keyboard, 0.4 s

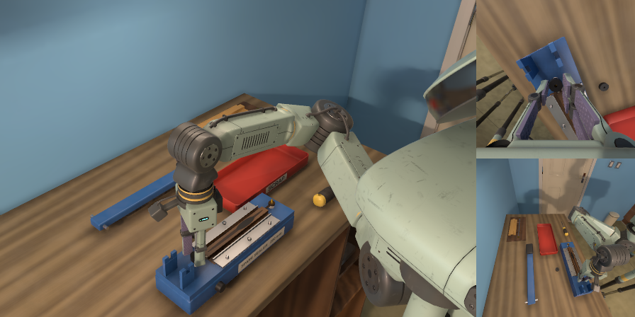R -53 696 673, 0 100 0, -39 0 92, 25. Base. Camera 793, 2 57 82, 100 -4 0

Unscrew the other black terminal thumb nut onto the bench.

> r1 s1 e10 z13
